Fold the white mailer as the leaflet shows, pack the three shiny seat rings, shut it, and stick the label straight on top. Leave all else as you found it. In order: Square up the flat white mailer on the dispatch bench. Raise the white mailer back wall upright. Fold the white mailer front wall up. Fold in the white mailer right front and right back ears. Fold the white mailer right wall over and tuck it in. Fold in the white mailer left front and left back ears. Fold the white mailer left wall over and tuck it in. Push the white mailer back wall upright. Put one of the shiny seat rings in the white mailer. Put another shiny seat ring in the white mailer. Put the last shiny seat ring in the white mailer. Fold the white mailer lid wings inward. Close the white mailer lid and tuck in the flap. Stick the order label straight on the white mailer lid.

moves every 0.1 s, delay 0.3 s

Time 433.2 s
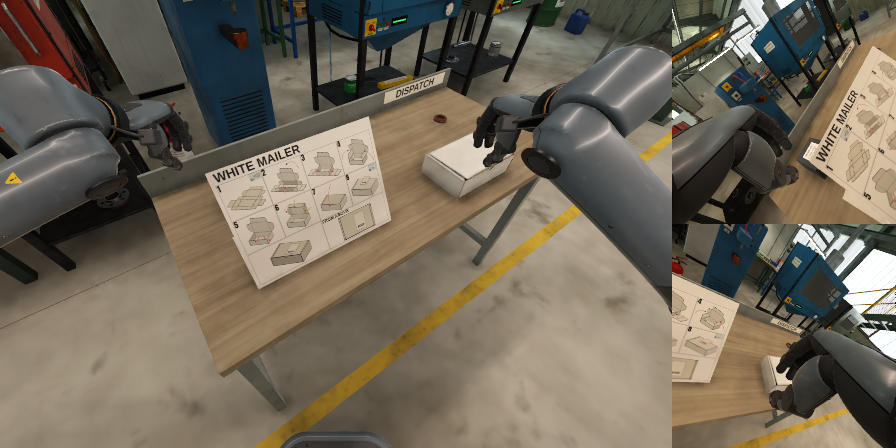C550 R567578356500598521500479598026t517526624i525568624m506569624r485569621e616582262 L426584357504596528494528404024t517474624i525433624m506433625r486432621e374562245 E500550

L486545508513511497500
L495548507512511497500
L500550507512510496500
L503551507512510496500
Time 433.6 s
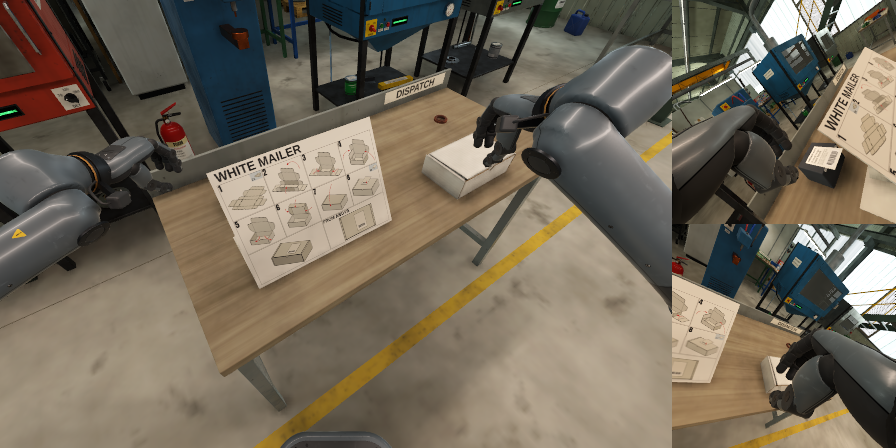C550 R567578356500598521500479598026t517526624i525568624m506569624r485569621e617582262 L416602361515589544481546413024t517474624i525433624m506433625r486432621e376573234 E500550

L506550509513511496500
L509546514513511496500
L511544519512511496500
L515540524512511496500
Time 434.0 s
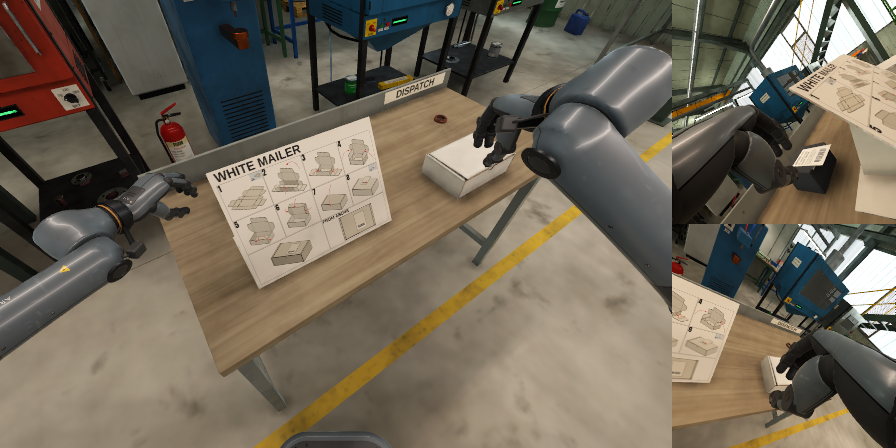C550 R567577356500598521500479598026t517526624i525568624m506569624r485569621e617582262 L418624365528579555471562427024t517474624i525433624m506433625r486432621e379580237 E500550

L517535525511510496500
L513522516507507497500
hold
hold
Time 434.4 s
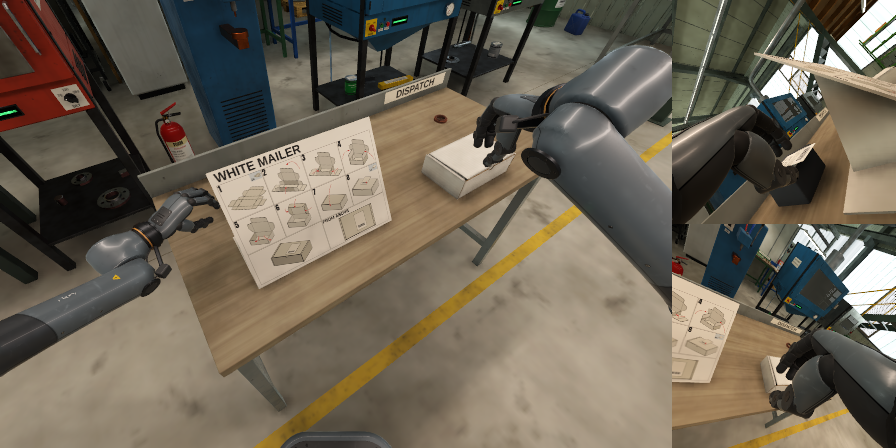C550 R567578356500598521500479598026t517526624i525568624m506569624r485569621e617582262 L423639373540567562465574443024t517474624i525433624m506433625r486432621e382583250 E500550

hold
hold
hold
L506505510
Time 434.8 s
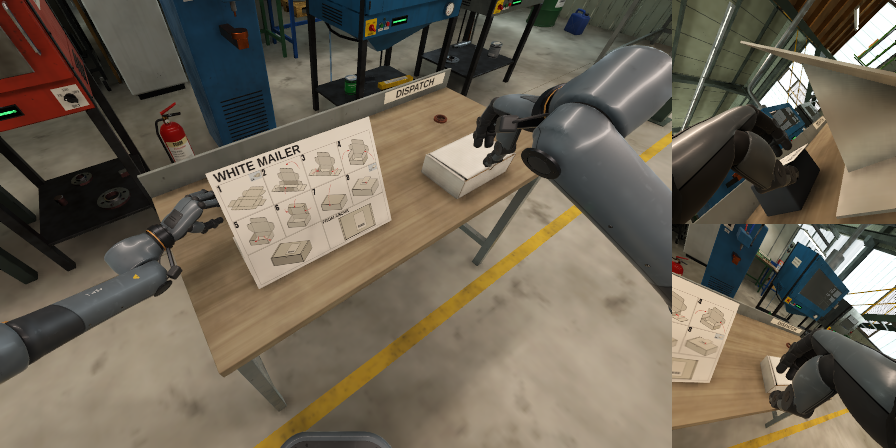C550 R567578356500598521500479598026t517526624i525568624m506569624r485569621e617582262 L425642376544564563464577447024t517474624i525433624m506433625r486432621e387587259 E500550

L512509519
L515508522
L514506520
L513503518
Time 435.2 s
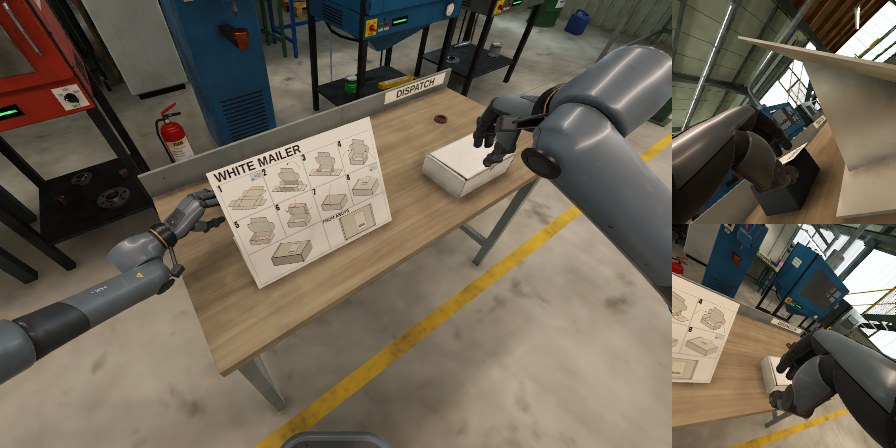C550 R567577356500598521500479598026t517526624i525568624m506569624r485569621e617582262 L428644380544564563464577447024t517474624i525433624m506433625r486432621e390589262 E500550

L513501518
L513500518
L513500518
L511500515
